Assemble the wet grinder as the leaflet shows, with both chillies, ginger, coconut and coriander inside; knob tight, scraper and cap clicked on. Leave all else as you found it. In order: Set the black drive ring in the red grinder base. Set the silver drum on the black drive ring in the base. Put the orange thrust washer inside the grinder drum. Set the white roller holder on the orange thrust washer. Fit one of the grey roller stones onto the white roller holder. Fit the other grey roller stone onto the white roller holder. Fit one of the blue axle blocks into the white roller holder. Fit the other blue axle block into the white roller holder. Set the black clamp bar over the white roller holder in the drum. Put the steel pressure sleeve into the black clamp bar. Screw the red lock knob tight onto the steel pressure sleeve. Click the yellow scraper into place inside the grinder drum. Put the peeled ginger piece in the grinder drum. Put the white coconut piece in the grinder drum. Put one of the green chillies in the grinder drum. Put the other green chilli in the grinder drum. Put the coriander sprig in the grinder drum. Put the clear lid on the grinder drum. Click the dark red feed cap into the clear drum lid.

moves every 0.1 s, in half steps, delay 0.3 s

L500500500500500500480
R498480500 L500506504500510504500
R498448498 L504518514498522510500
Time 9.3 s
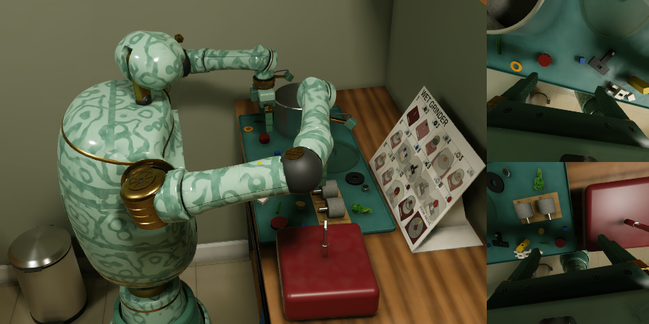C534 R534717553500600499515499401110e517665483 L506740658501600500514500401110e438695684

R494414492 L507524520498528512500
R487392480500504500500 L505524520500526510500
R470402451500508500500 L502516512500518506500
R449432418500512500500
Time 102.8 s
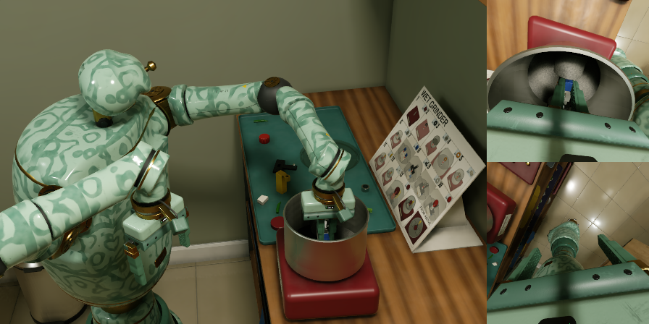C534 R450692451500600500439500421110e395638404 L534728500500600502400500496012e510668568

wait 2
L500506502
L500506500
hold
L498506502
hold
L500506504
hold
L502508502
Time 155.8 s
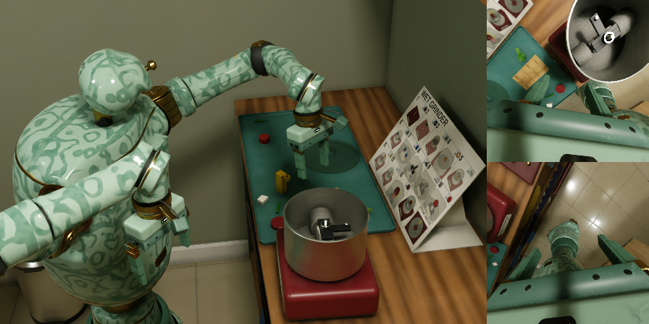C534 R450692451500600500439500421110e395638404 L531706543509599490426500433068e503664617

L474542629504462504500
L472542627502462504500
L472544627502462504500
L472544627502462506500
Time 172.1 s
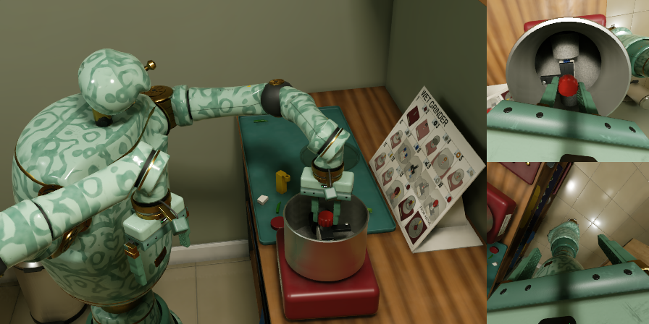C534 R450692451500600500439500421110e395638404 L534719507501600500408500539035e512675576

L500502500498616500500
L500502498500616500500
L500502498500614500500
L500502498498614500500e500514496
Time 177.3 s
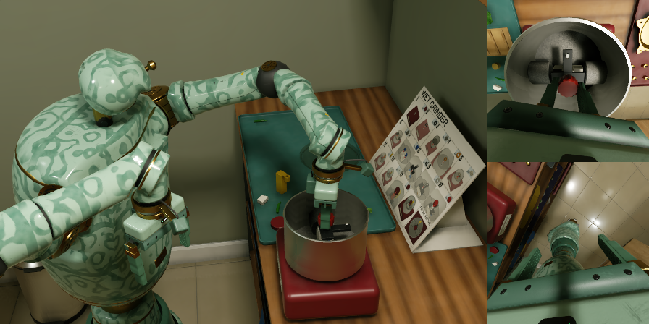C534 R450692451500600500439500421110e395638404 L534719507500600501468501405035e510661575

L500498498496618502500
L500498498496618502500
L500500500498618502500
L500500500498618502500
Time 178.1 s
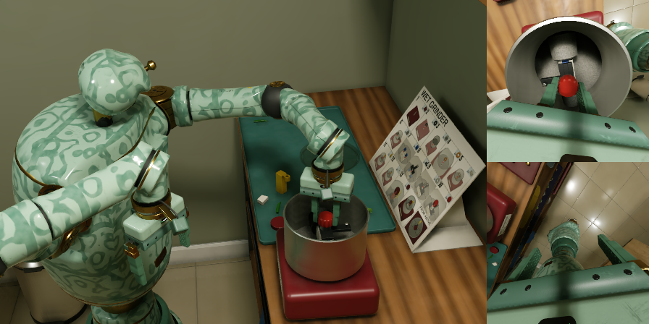C534 R450692451500600500439500421110e395638404 L534719507501600500411501546035e512676576

L500500500500618500500
L500500500500618500500
L500500500498618500500e500516490
L500500498498618500500e500504496
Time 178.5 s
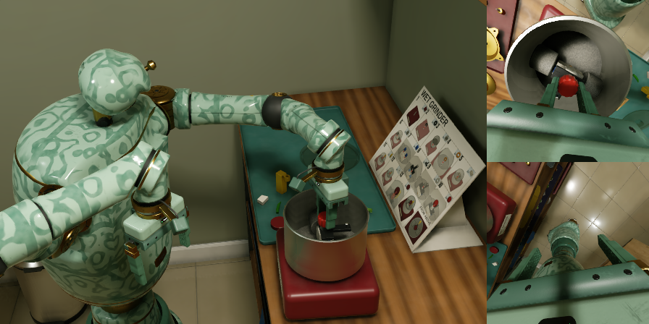C534 R450692451500600500439500421110e395638404 L534719507500600500478500598035e512683574

L500500498498618500500e500502498
L500500498498616500500e500502500
L500500498498608500510e500500502
L500500500498570502500
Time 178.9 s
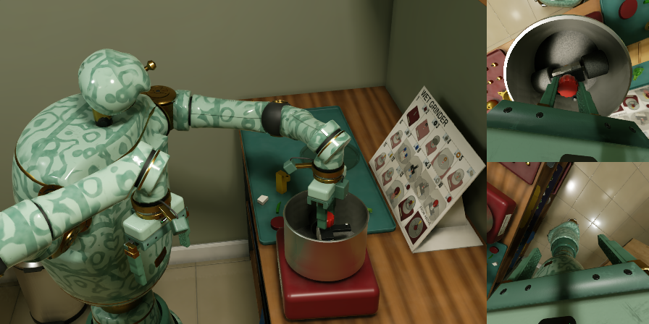C534 R450692451500600500439500421110e395638404 L534720507500600500560500580035e512687573

L500500500498522502500
L498498500500458500500
L498498500500408500500
L500498500500386500500
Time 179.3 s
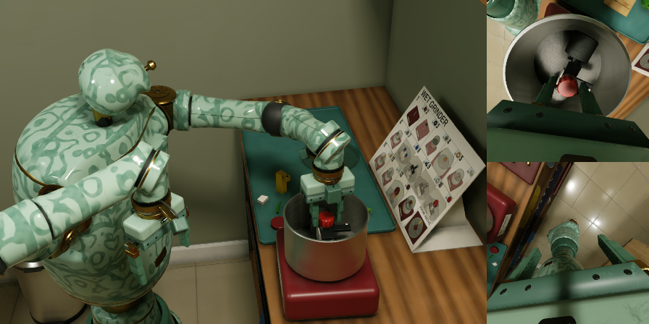C534 R450692451500600500439500421110e395638404 L535720507500600500598500521045e512687573

L500498500500382500500
L500498502500380500500
L498498502500380500500
L498498500502382500500
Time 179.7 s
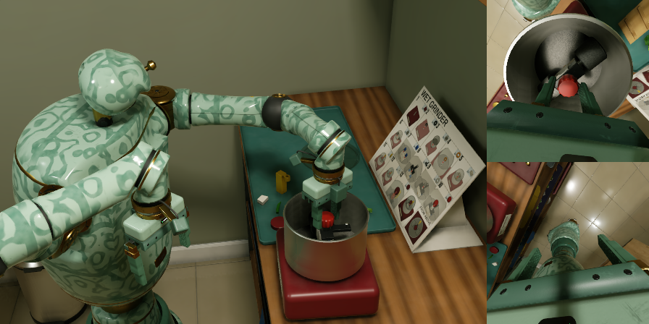C534 R450692451500600500439500421110e395638404 L535720507500600500574500567045e512682574

L498498500502382502500
L500498500500382500500
L500498502500382500500
L498498502500382500500
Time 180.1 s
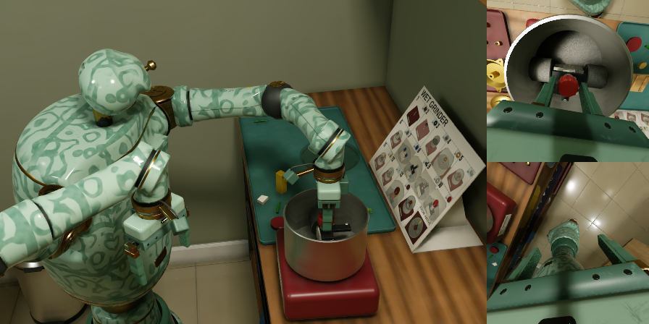C534 R450692451500600500439500421110e395638404 L535720507500600500496500600045e512674576

L498498500500382502500
L500498500502382502500
L500498500502382502500
L500498500500382500500
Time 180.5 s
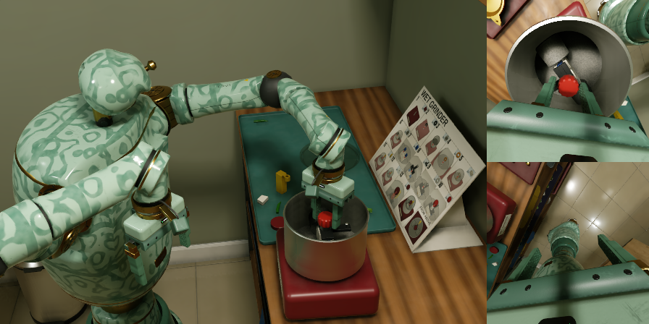C534 R450692451500600500439500421110e395638404 L535720507500600499421500562045e511667577

L498498500500382500500
L498498500502382500500
L500498500502382502500
L500498500500382502500
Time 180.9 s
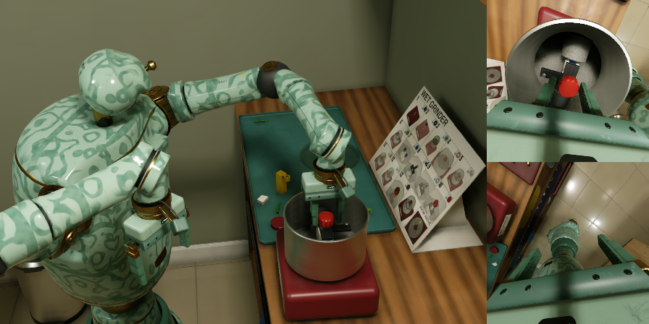C534 R450692451500600500439500421110e395638404 L535720507500600499402500480045e510660576

L498498500500382500500e492478492
L498498502502382500500e496490496
L498500502502380500500e500500500
L500500500500380500500e502504504
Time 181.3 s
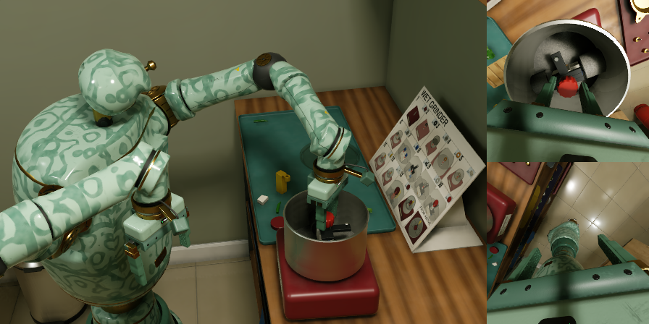C534 R450692451500600500439500421110e395638404 L535720507499600500452499412045e507653574

L500500500500382500500
L500498500500386502500
L498498500500394502480
L498498500500430500500
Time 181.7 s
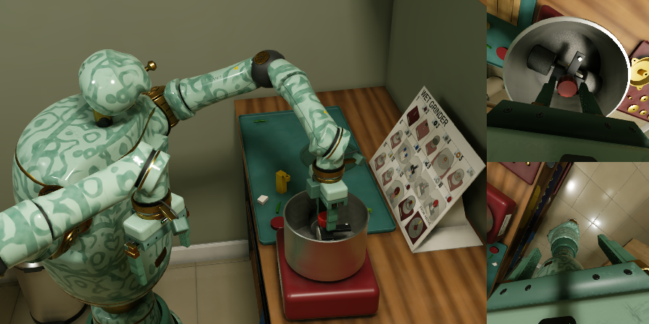C534 R450692451500600500439500421110e395638404 L535720507500600500536500407045e507652574

L498498500500470500500
hold
hold
hold
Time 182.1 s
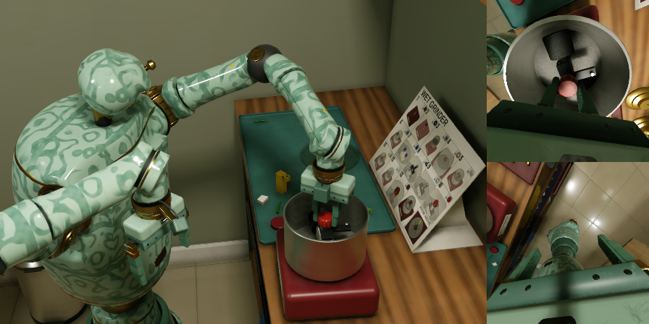C534 R450692451500600500439500421110e395637404 L534720507499600500588501453034e505648572

hold
L502498500500550498500
L502498500498598498500
L502498500498618498500
L500498498498620498500
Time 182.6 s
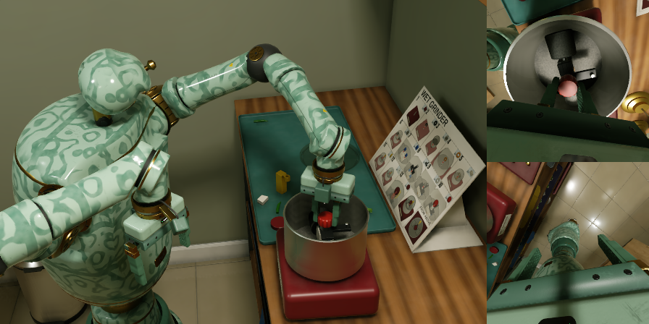C534 R450692451500600500439500421110e395637404 L534720507499600500590501457034e504647571

L500500498496620498500
L500500498496620500500
L500500498496620500500
L500500498496620500500
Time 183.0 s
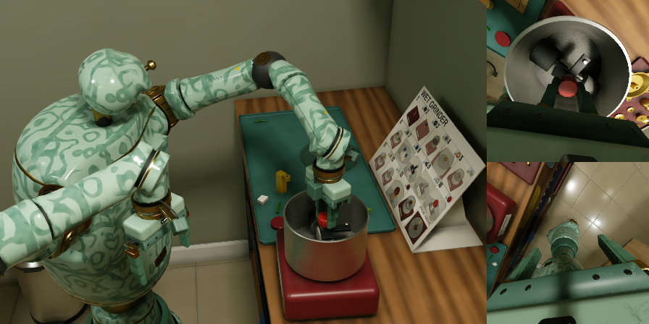C534 R450692451500600500439500421110e395638404 L534720507500600501535501406034e508654574

L500500498496620500500
L500500498496622500500
L500500498496622502500
L500500498498620502500
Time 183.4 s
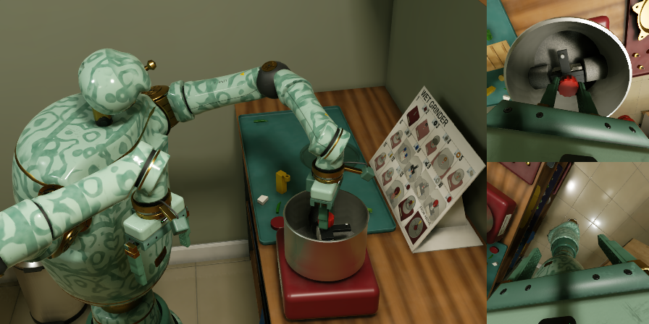C534 R450692451500600500439500421110e395638404 L534720507500600501452501412034e510662576

L500500498498620502500
L500500498498620502500
L500500500498620502500
L500500500498620502500
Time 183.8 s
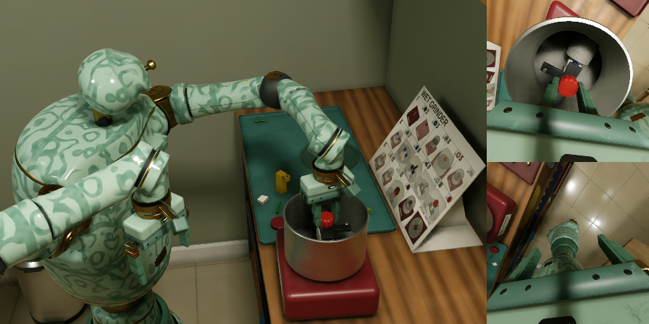C534 R450692451500600500439500421110e395638404 L534720507501600500402501480034e512669576

L500500498498620502500
L500500498500620502500
L500500498500620500500
L500500498500620500500
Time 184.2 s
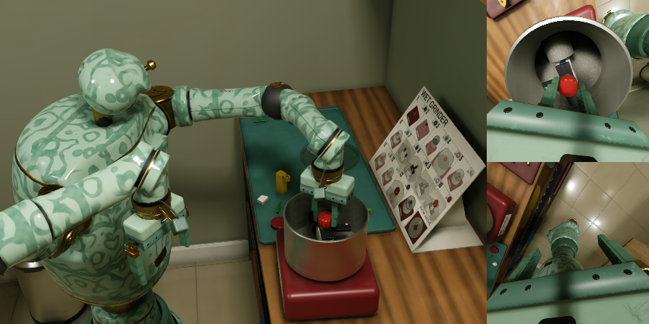C534 R450692451500600500439500421110e395638404 L534720507501600500421501562034e512677576

L500500498498620500500
L500500500498620500500
L500500498498618500500e500512494
L500500498498618500500e500502500
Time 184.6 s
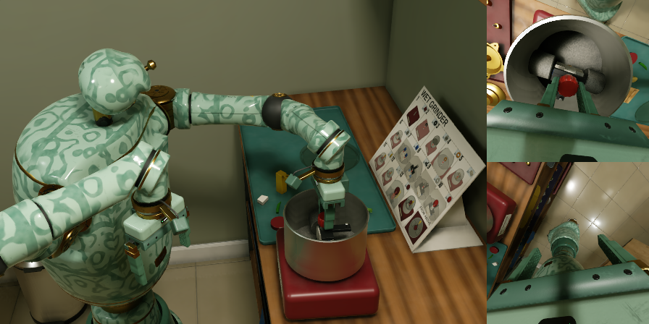C534 R450692451500600500439500421110e395637404 L534720507500600500496500600034e512684574

L500500498498618500500e500504500
L500500498498608502511e498506502
L500500500498570502500
L500500500498530502500
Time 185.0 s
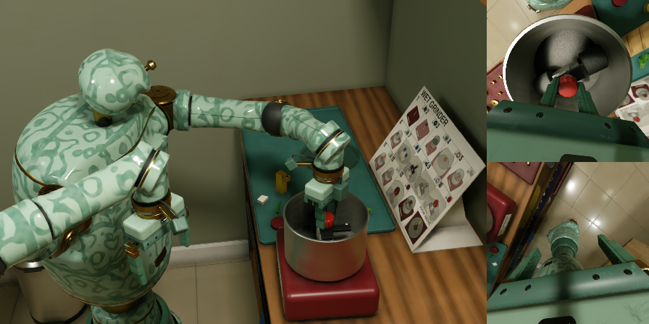C534 R450692452500600500439500421110e395638404 L534720507500600500573500568034e512687573

L500500500
hold
hold
hold
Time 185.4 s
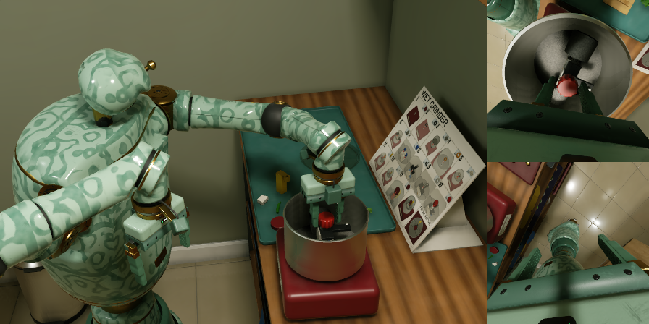C534 R450692451500600500439500421110e395638404 L535720507500600500598500521045e512688572

hold
L498498502500454500500
L498498502502406500500
L500498500502386500500
L500498500500386500500
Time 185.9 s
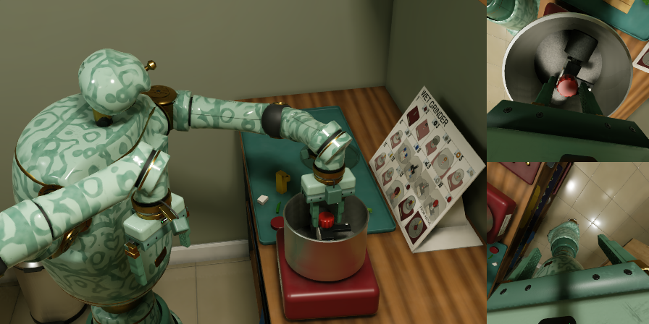C534 R450692451500600500439500421110e395638404 L535720507499600499597501524045e512688572

L500498500500386500500
L500498502500384500500
L498498500502384500500
L498498500502386500500
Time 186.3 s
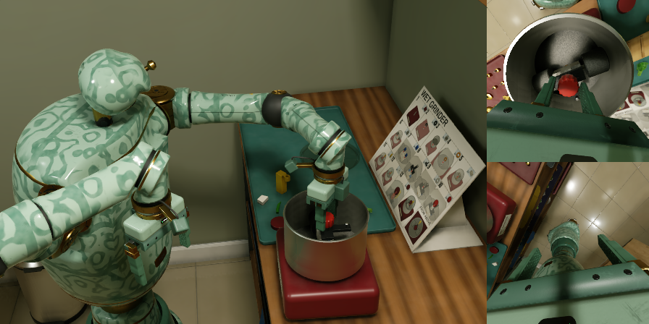C534 R450692451500600500439500421110e395638404 L535720507500600499549501587045e512681575

L500498500500386500500
L500498502500386500500
L498498502500386500500
L498498500502386502500
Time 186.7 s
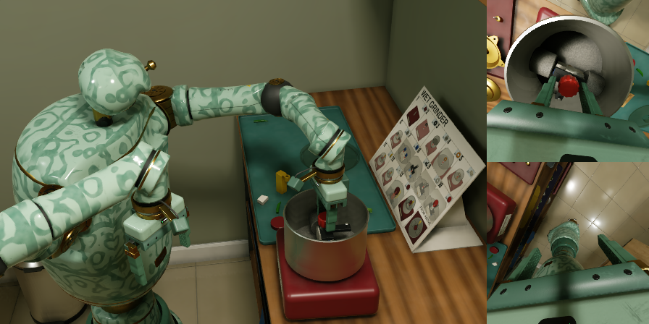C534 R450692451500600500439500421110e395638404 L535720507500600500467500594045e512673576

L500498500502386502500
L500498500500384500500
L498498500500384500500
L498498500500386500500
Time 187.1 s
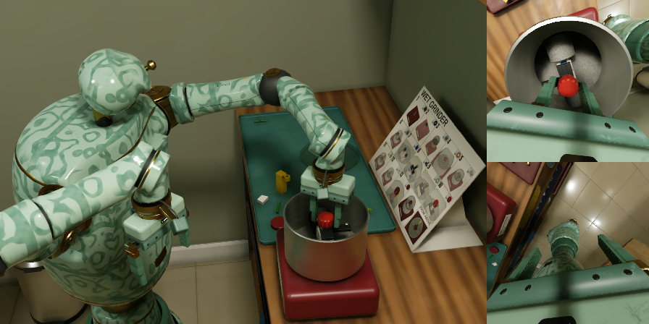C534 R450692451500600500439500421110e395638404 L535720507500600500408500539045e511666576

L500498500500386502500
L500498500500386502500
L500498500502386500500
L498498500502386500500
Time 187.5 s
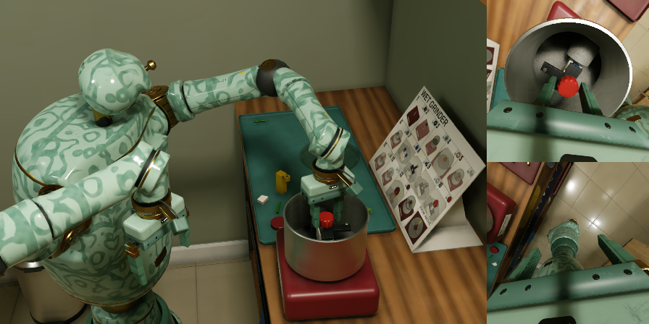C534 R450692451500600500439500421110e395638404 L535720507500600499410500457045e510660576

L498498500500386500500e492480496
L500498502500386502500e498496502
L500500502500388502500e502504502
L500500500500396500480e502502498
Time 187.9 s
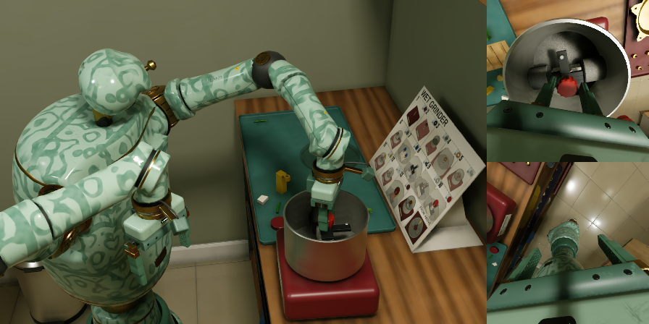C534 R450692451500600500439500421110e395638404 L535720507500600500472500404045e507653574

L498498500500432500500
L498498498500472500500
L498498498500494500500
hold
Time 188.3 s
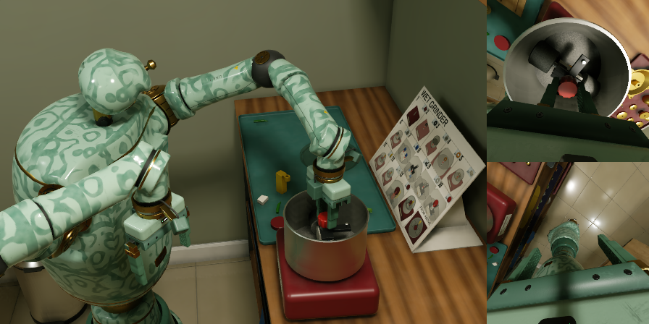C534 R450692452500600500439500421110e395637404 L535720507500600500547500412034e507652574

hold
L498498498500548500500
L498500498498596500500
L498500498498616500500
L498500498498618500500
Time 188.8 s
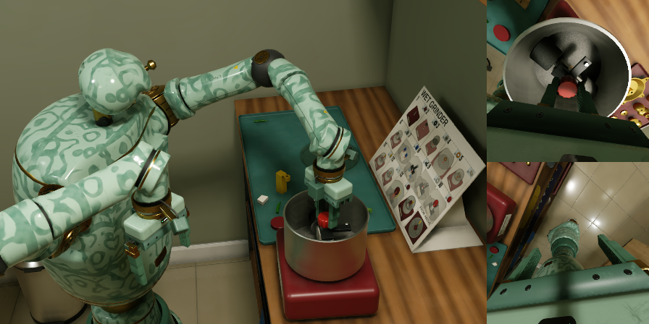C534 R450692451500600500439500421110e395637404 L535720507500600500552500415034e507652574

L498500498498620500500
L498500500498620500500
L498500500496620500500
L498500500496618500500
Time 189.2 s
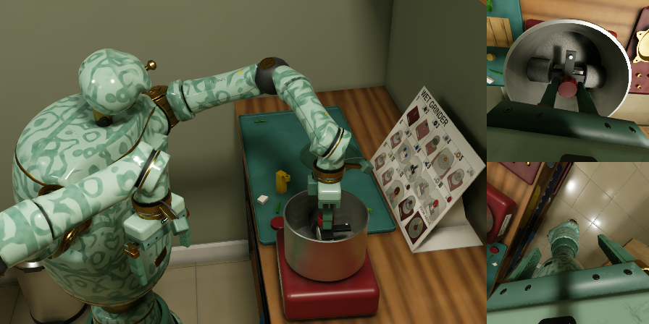C534 R450692451500600500439500421110e395637404 L535720507500600500481500402034e509659575

L498500500496618500500
L498500502496618502500
L500500502498618502500
L500500502498616502500
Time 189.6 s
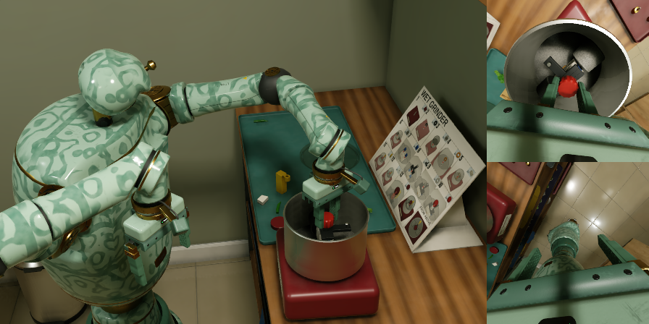C534 R450692451500600500439500421110e395637404 L535720507500600501413501451034e511666576

L500500502498616502500
L502500502498616502500
L502500502498616502500
L502500502498618502500
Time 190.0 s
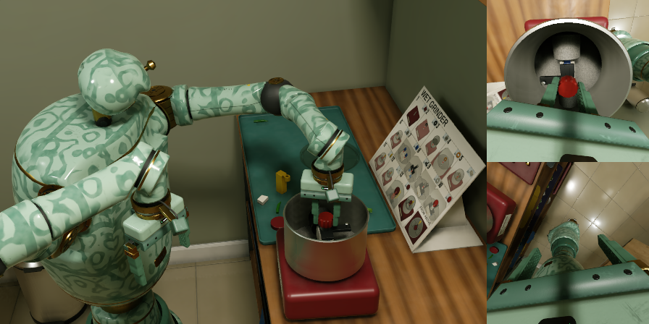C534 R450692451500600500439500421110e395637404 L534720507501600500406501534034e512674576

L502500502500618500500
L504500500498616500500
L504500500498616500500
L504500500498616500500
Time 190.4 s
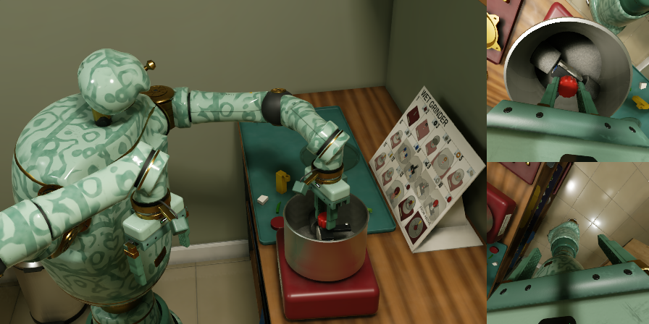C534 R450692451500600500439500421110e395637404 L534720507500600500464500593034e512681575

L504500498498618500500e500512492
L504500498498618500500e500502498
L504500498498618500500e500502500
L502500496498610500500e500506498
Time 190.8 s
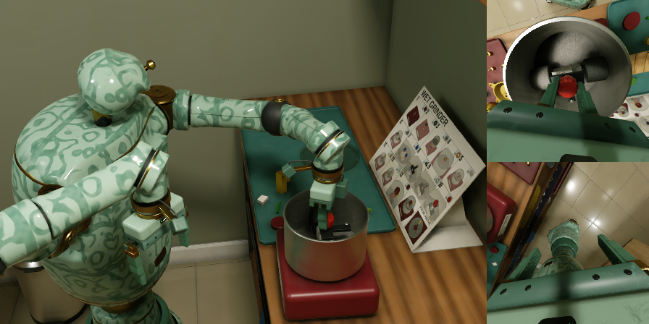C534 R450692451500600500439500421110e395637404 L534720507500600500547500588034e512687573

L500500498500480500500e500500500
L500500498
hold
L502500498500496500500
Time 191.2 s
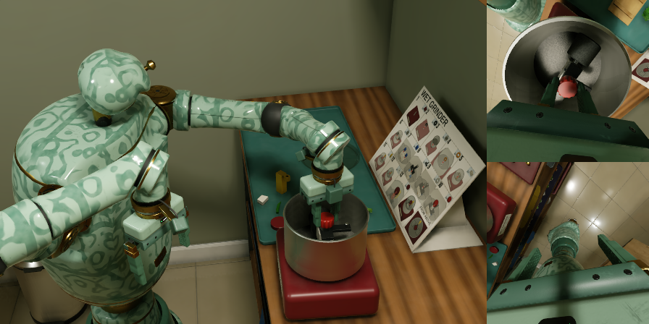C534 R450692452500600500439500421110e395638404 L534720508500600500597499526034e512687573

hold
L502500498500504500500
L502500498500540500500e500500498
L500500498500574500500e500500498
L500500498500560500500
